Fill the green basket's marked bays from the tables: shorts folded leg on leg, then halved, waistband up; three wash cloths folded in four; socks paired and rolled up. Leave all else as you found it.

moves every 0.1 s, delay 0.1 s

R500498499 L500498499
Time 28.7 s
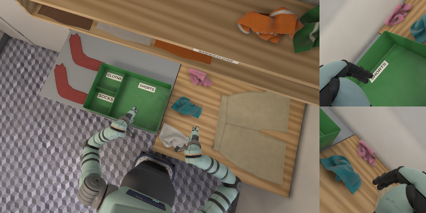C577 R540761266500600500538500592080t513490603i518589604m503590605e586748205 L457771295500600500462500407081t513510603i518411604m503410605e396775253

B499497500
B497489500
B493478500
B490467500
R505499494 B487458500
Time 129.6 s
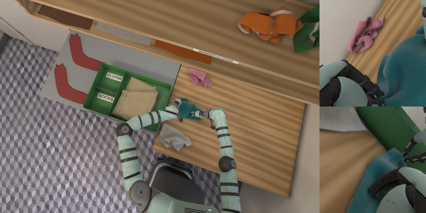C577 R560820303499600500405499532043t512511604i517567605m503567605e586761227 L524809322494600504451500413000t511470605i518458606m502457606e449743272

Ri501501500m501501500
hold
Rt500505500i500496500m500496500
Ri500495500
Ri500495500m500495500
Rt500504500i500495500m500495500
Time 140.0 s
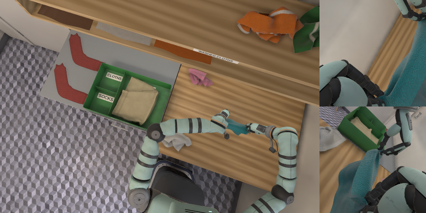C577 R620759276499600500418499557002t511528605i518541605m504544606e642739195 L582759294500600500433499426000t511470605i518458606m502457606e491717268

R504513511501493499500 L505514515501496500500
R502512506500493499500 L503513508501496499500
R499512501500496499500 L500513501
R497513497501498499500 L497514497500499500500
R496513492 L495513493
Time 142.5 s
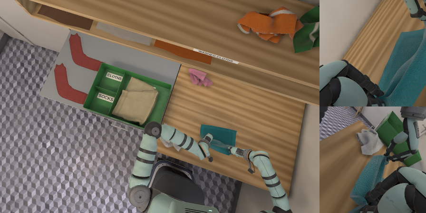C577 R606797245500600501412500548002t512528605i518541605m504544606e651758167 L568797264500600500438500422000t511470605i518458606m502457606e487730272

R492513485 L492513485
R493512485 L493512485
R494511486 L493512486
R494510487 L493511487
R494510487 L494510487
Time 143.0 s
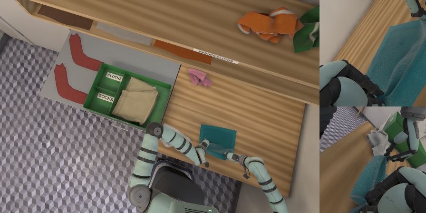C577 R602805236500600500412500548002t512528605i518541605m504544606e651761160 L565805256500600500438500422000t511470605i518458606m502457606e489735272

R494509488 L494509488
R494509489 L494509489
R494508489 L494508490
R495507490 L495507490
R496503494 L496504493
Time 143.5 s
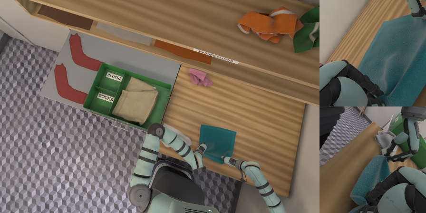C577 R599811230500600500412500548002t512528605i518541605m504544606e651763155 L562811249500600500438500422000t511470605i518458606m502457606e491739271

L498500498
hold
hold
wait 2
R499498500 L498499500
hold
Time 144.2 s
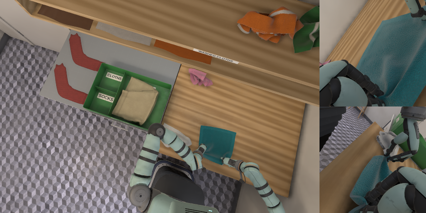C577 R599812229500600500412500548002t512528605i518541605m504544606e651763154 L562812248500600500438500422000t511470605i518458606m502457606e491740271

R498499500
hold
hold
R499501499m500487493 L498501499t505468484i497522488
R500505499t503523490i498490495m500496496 L498504499t504479491i498511495m501502497
R500505499t501499499i500511501m499514500 L498504499t502503499i500488501m501489500e502502499
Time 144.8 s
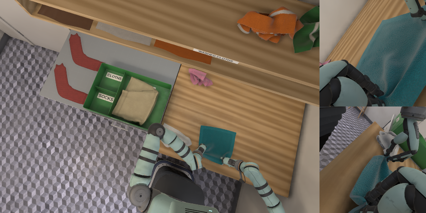C577 R599813229500600500412500548002t512528605i518541605m504544606e650764154 L561813248500600500438500422000t511470605i518458606m502457606e491741271

R500504499t501482500i500526501m499523500 L498503498t502520500i501476500m500473500
R500502499t502477500i501527499m499520499 Lt502524500i502473499m501477499
R500500499t501481500m500514499 L498500498t501519500i501481499m501484499
R501498499t500492499i500508499 L498499497t500508499i500492499
R501498498t500499500i500502500 L497498497t500502500i500499500m500498500
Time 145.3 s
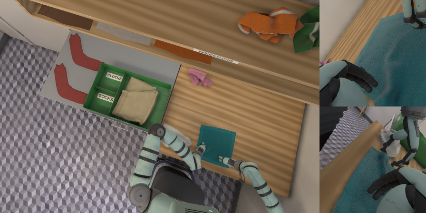C577 R599815229500600500412500548045t513510605i518569605m503567605e650765153 L561815248500600500438500422046t513490605i518431605m503432605e491742271

R502498497 L497498496
R502498497 L496499496
R502498498 L496498496
R502498498 L496498496
R502498497 L496498496
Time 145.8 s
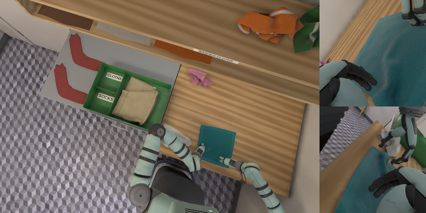C577 R601815228500600500412500548049t513508605i518571605m504570605e650764152 L560815246500600500438500422050t513492605i518430605m504430605e491742271

R502498497 L497498497
R502498498 L498498498
R501497499 L498497498
R501491499 L498492498
R501484499 L499485499
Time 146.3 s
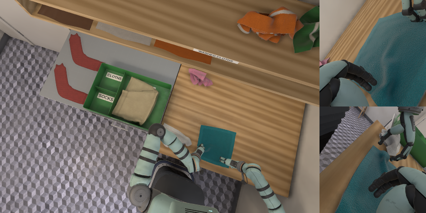C577 R603815227500600500412500548049t513508605i518571605m504570605e651763151 L559814245500600500438500422050t513492605i518430605m504430605e491741271

R500477500 L499478499
R500474500 L499475499
R500483499 L499483499
R499493500
hold
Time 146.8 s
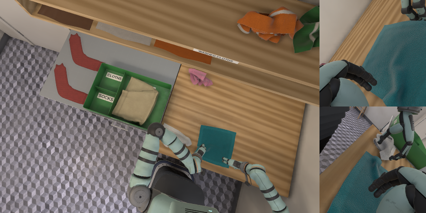C577 R603805227500600500412500548049t513508605i518571605m504570605e652757151 L559805244500600500438500422050t513492605i518430605m504430605e491734271

hold
R500499502500506500500 L500499501500498500500
R501499505500511500500 L501499502500496500500
R502499507500513500500 L502498503500496500500
R502499507500515500500 L502499503500496500500
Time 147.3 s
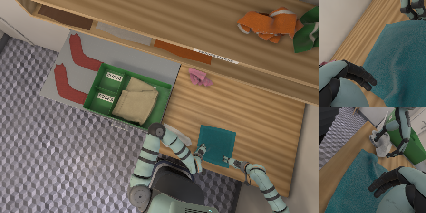C577 R604805228500600500416500555049t513508605i518571605m504570605e652756150 L559805245499600500440500420050t513492605i518430605m504430605e491734271

R501499508500516500500 L502500503500495499500
R501499508501516500500 L502499503501495499500
R501499508501516500500 L502499504501495500500
R502499507500516500500 L502500504500495500500
R502500508500517500500 L502500504500495500500
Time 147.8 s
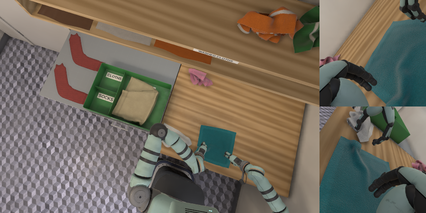C577 R605805233499600500437499577049t513508605i518571605m504570605e652756150 L561805247500600500448500415050t513492605i518430605m504430605e494734270

R502501508500518499500 L502501505500495500500
R502501508500518499500e498510504 L502501505500494500500
R502501508500518500500 L502501505500494500500
R502501507500518500500 L503501505500494499500
R502502507500518500500 L502502505500494499500
